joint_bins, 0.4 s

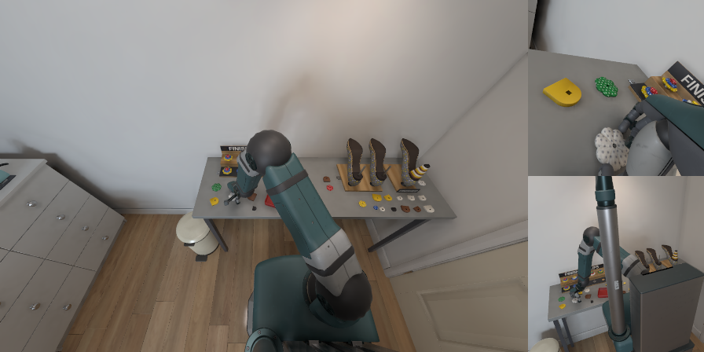R joints -36 50 111 -19 9, 495 339 -1, -4 8 -100, 88 48 0, 32, tips 16 14 109, 15 80 110, 6 43 74. Torso joints 657. Base. Camera 15 174 802, 61 1 -79, 1 -100 0

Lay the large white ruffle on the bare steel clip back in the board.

128 129 128 128 128 72 127 129 129 128 127 128 128 127 127 128 128 128 128
